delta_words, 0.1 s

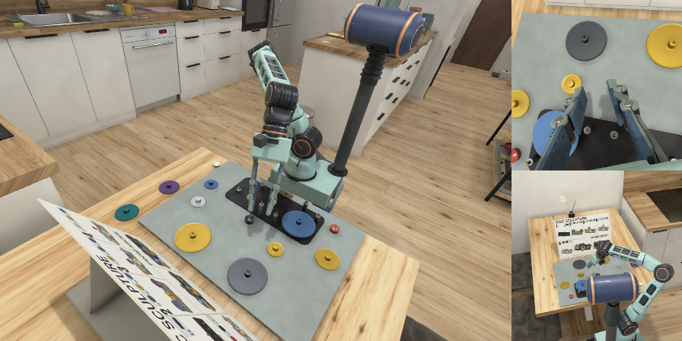R 57 494 494, -10 86 -49, -97 2 23, 34. Base. Camera 1372, 5 61 79, 100 -9 0

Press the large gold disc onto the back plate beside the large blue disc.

R left 53 near 11 cw 8
